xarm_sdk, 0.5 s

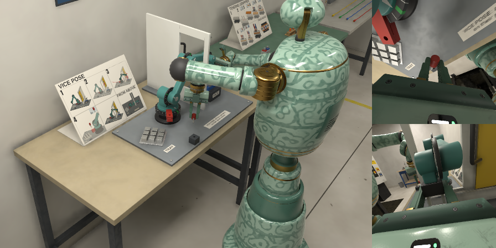R 550 -127 1029, -3 100 8, 100 3 0, 42. L 403 181 957, -9 21 -97, -82 -57 -5, 20. Base. Camera -552 1465 2013, 51 -65 -57, -77 -63 4
right.set_servo_cartesian([549.6, -127.4, 1029.2, 1.5, -85.6, -89.9])
right.set_gripper_position(323)
left.set_servo_cartesian([403.2, 181.5, 957.0, -177.0, 12.9, -54.4])
left.set_gripper_position(151)
base.move(0.0, 0.0, 0.0)

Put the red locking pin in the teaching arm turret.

right.set_servo_cartesian([549.2, -127.5, 1029.3, -0.3, -85.8, -88.1])
right.set_gripper_position(244)
left.set_servo_cartesian([441.0, 209.9, 998.6, -173.6, -25.9, -50.5])
left.set_gripper_position(0)
